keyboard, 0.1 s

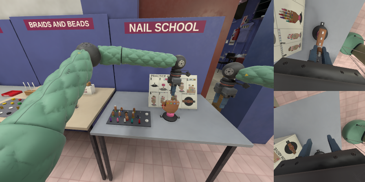R 512 341 519, 0 100 0, -11 0 -99, 53. L 247 313 608, -1 100 -1, -9 -1 -100, 16. Camera 522, 0 44 90, 100 0 0

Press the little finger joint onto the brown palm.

L> d12 r1 s2 x16
